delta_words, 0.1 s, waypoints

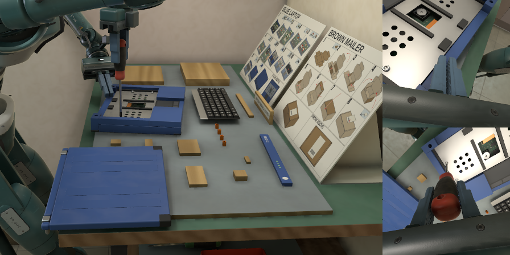R -168 301 1211, -1 100 0, 35 0 94, 33. L -229 457 1399, 34 56 -75, -91 0 -41, 3. Base. Camera 506, 1 37 93, 100 -3 0

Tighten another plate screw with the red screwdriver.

R right 1 ccw 30 close 15 L down 5 away 2 tipaway 1 tipleft 1 open 3 B500500500
